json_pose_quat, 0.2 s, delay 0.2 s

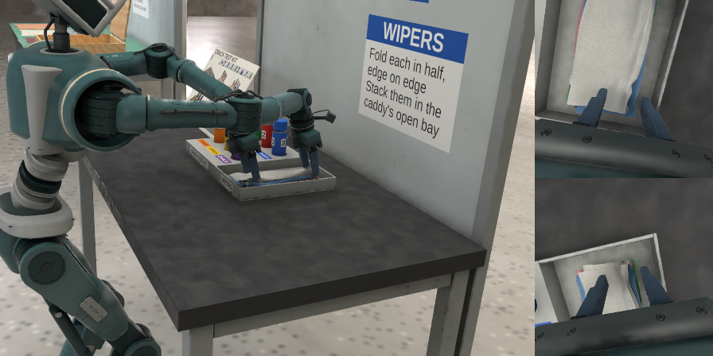R 670 -179 919, 27 -4 -96, -14 -99 0, 50. L 486 -151 920, 28 -3 -96, -14 -99 -1, 50. Base. Camera -396 -1499 1500, 54 77 -35, 83 -55 5
{"right": {"position": [0.670, -0.179, 0.919], "rotation": [0.008, 0.988, -0.072, 0.138], "gripper": 0.050}, "left": {"position": [0.486, -0.151, 0.920], "rotation": [0.007, 0.987, -0.071, 0.144], "gripper": 0.050}, "base": [0.000, 0.000, 0.000]}

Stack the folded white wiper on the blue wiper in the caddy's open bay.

{"right": {"position": [0.661, -0.178, 0.962]}, "left": {"position": [0.477, -0.149, 0.962]}}
